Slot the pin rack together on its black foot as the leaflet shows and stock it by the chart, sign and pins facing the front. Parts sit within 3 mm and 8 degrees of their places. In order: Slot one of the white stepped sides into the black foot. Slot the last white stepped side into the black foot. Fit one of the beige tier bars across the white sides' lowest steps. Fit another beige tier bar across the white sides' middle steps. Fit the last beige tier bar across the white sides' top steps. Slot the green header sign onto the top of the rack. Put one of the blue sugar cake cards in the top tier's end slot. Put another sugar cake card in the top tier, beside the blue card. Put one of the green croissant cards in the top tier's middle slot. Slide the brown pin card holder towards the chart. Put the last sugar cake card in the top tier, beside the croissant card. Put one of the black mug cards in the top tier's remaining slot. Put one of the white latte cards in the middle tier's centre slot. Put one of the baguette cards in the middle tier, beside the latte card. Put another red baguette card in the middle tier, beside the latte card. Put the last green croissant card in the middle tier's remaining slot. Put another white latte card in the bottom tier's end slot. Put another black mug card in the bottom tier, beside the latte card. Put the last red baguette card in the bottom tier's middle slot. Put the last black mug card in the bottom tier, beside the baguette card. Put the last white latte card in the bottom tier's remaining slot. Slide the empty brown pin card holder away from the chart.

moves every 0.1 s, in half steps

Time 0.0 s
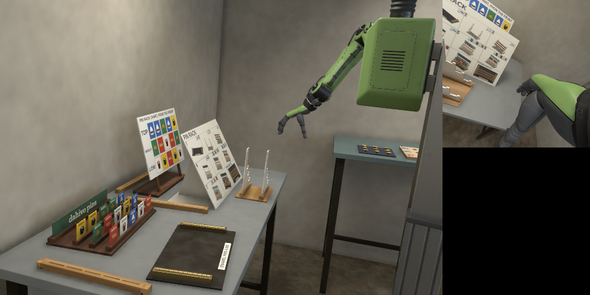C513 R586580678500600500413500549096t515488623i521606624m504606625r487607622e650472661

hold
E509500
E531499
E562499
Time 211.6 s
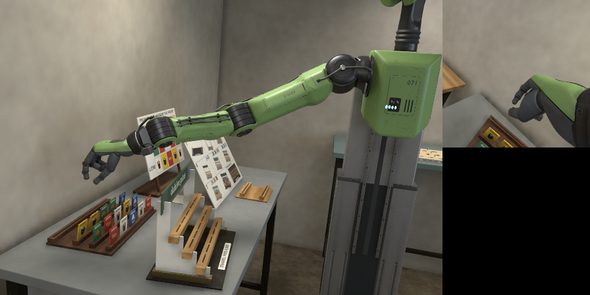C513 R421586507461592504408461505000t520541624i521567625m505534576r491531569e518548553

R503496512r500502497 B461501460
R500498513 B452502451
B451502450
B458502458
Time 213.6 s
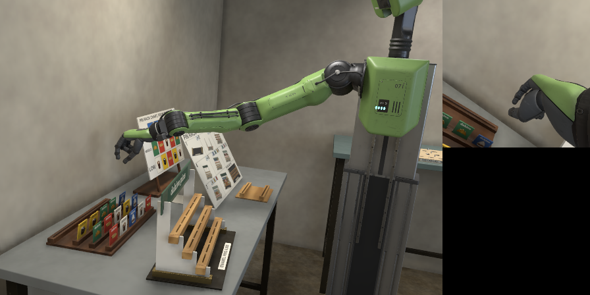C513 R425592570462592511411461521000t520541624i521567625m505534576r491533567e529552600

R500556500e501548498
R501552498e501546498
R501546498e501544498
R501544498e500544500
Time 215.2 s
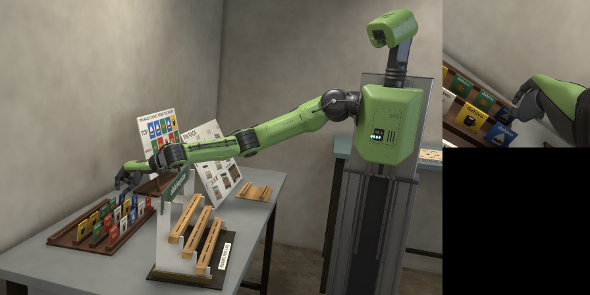C513 R425619570462592508410461520000t520541624i521567625m505534576r491533567e530577600

R502538501496494499500
R502522501
hold
hold
hold
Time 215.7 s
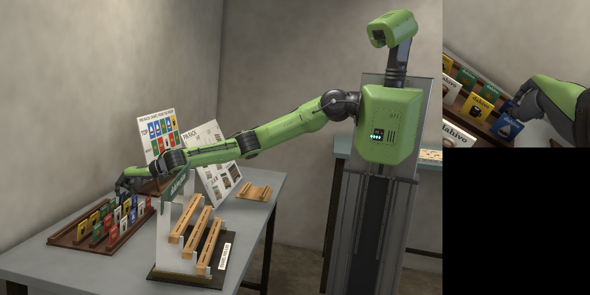C513 R426623570462592506409462518000t520541624i521567625m505534576r491533567e530578599

Rt501508497i500492500
hold
hold
hold
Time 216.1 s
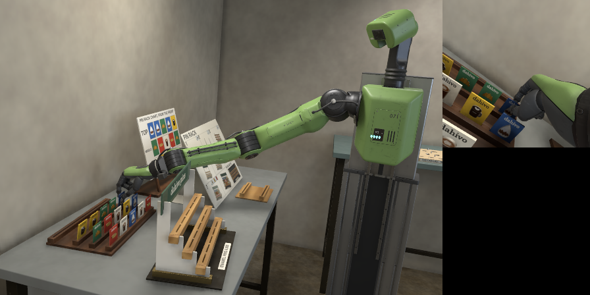C513 R426623570462592506409462518000t521547622i521561626m505534576r491533567e530578599

Rt500504498i500497500
Rt500505497i500495499
Rt500506496i499494499
Rt500507496i499493498
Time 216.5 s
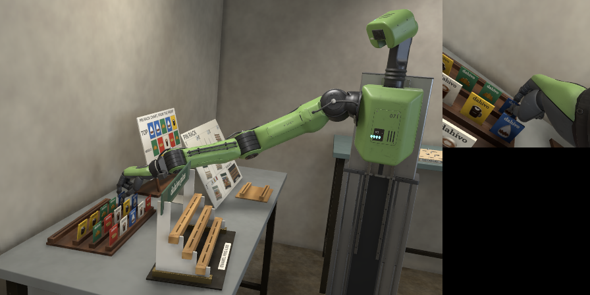C513 R426623570462592506409462518000t521548621i521560626m505534576r491533567e530578599

Ri499493498
Rt500507498i500492497
hold
hold
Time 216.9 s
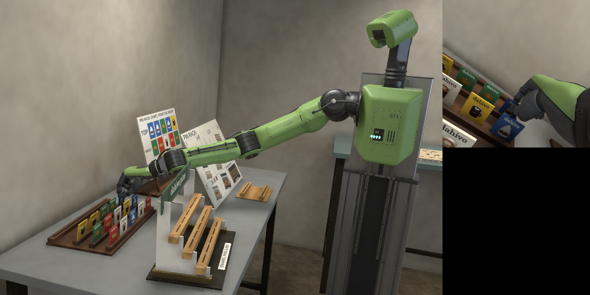C513 R426623570462592506409462518000t520548621i521560626m505534576r491533567e530578599

R502490501
R502482501501502502500
R500474500501502502500
R502466499501504502500
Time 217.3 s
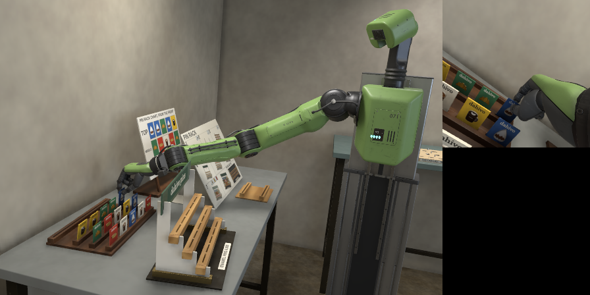C513 R426619570461592508410460519000t520549621i521560626m505534576r491533567e530577601

R510454494502510501500
R517442490502516499500
R524432490501518498500
R527430491501520498500
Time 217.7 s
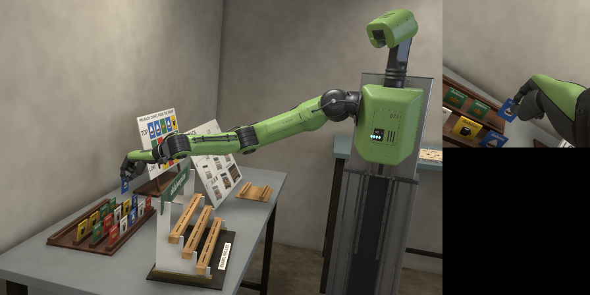C513 R430606568462592513413460529000t520549621i521560626m505534576r491533567e529574602

R529428493499520498500
R531424494499520498500
R535420495496520499500
R539418494494520498500
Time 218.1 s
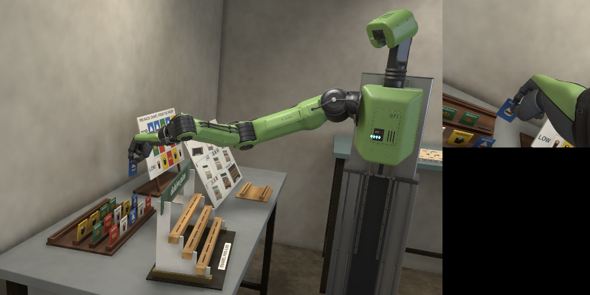C513 R437589567465592516418462543000t520549621i521560626m505534576r491533567e526570601

R540418497494520498500
R540418497492518500500
R540418499491516502500
R539422500491514502500
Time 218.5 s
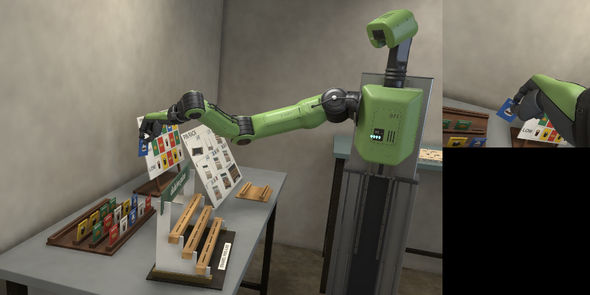C513 R445572566467593515425464555000t520549621i521560626m505534576r491533567e524565599

R537430500491512502500
R531444500491510502500
R518470503
R506492502
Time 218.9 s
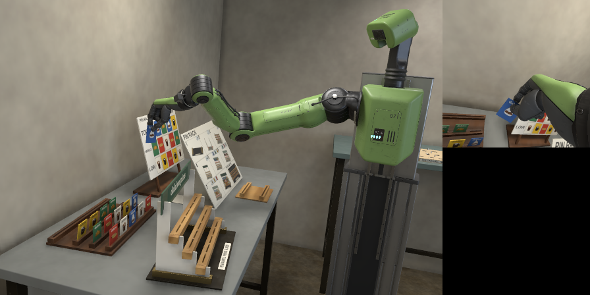C513 R451562566467593512429466561000t520549621i521560626m505534576r491533567e523562598

R500500500
R500500500500500500500
R500500500 B500500501
B499500507
B497500520
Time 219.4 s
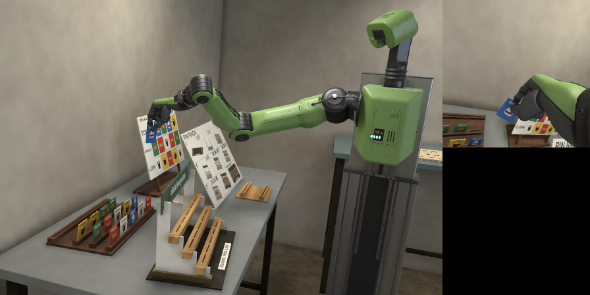C513 R451562565467594512428466561000t520549621i521560626m505534576r491533567e523562597

R501500498 B494500535
R503500497 B492500549
R503498497 B491500559
B489499567
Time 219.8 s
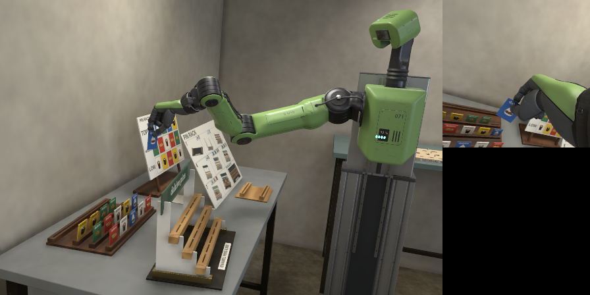C513 R456562542465594507420467551000t520549621i521560626m505534576r491533567e523562583

R501500498500500500500 B488499572
R503500499 B488499573
B489499571
B489499568
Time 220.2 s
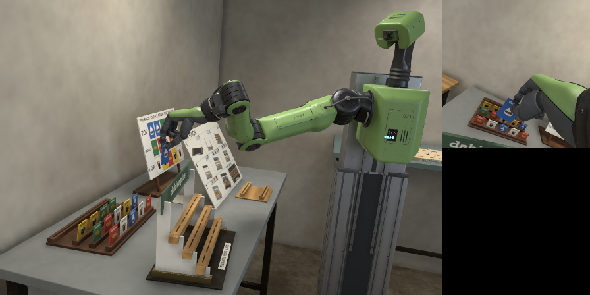C513 R472562505465594500411467532000t520549621i521560626m505534576r491533567e528562561

B490499561
B492500551
R499498501 B494500538
B496500525
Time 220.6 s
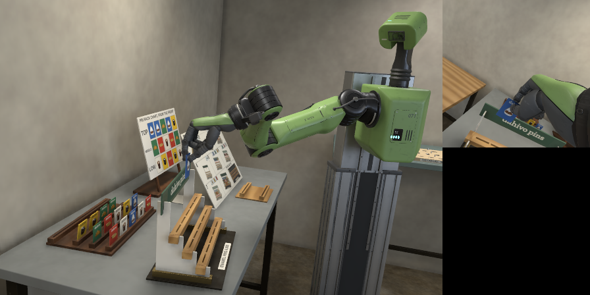C513 R488562482465594494407467518000t520549621i521560626m505534576r491533567e535562545

B498500511
R499500501
hold
hold
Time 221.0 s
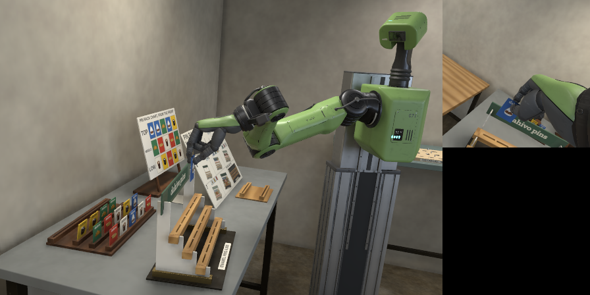C513 R490562479465594494407467516000t520549621i521560626m505534576r491533567e536562543

hold
R500498500
hold
hold
hold
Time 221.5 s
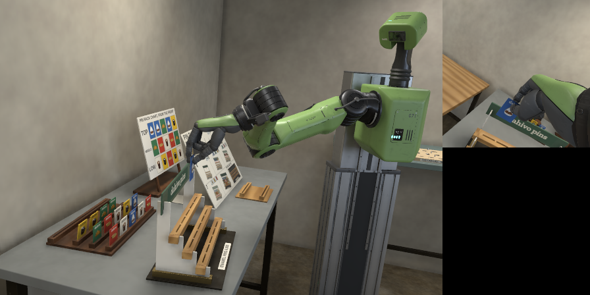C513 R490562479465594494407467516000t520549621i521560626m505534576r491533567e536562543

R494522497500502500500
R489548494
R485568495503502500500
R482578498503504500500
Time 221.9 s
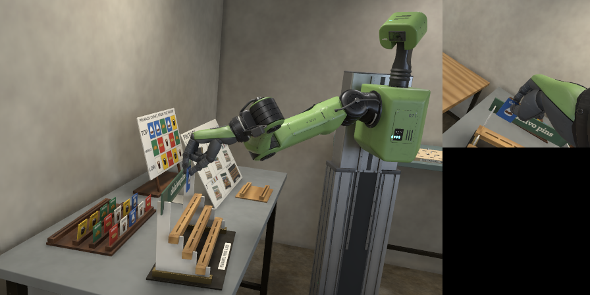C513 R488571479465594495407466517000t520549621i521560626m505534576r491533567e536565545

R483582502503504500500
R484578504
R486568505501502499500
R489556508501504499500
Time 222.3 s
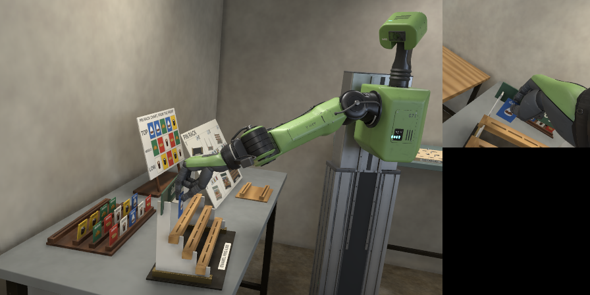C513 R484588480465594497408467519000t520549621i521560626m505534576r491533567e537570547

R494532506500502500500
hold
hold
hold
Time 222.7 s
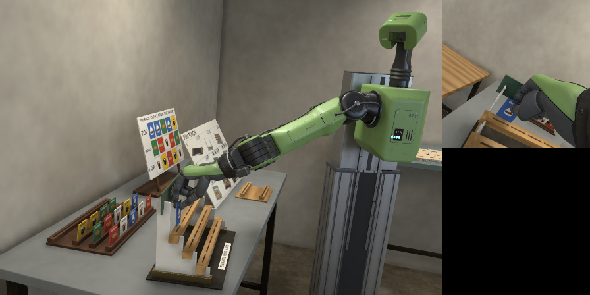C513 R483592480465594498408466520000t520549621i521560626m505534576r491533567e538571548

hold
hold
R500506500
R501512499499500499500
R501514499
